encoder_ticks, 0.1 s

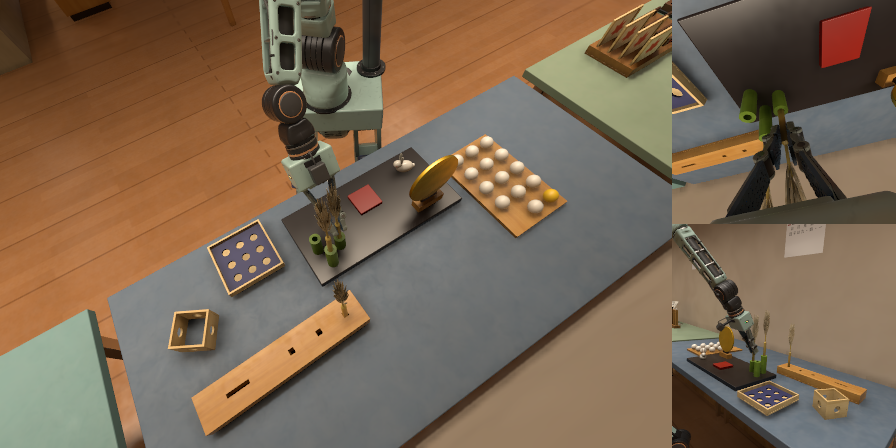R joints 17 6 10 133 51 24 -84, 477 41 124, 44 29 -85, -55 84 0, 11. Torso joints 276. Base. Camera 821 99 772, -47 -8 -88, -2 100 -8
2239,2117,2166,3563,2628,2322,1090,11,276,0,0,2048

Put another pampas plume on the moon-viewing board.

2241,2125,2169,3568,2646,2312,1070,8,277,0,0,2048
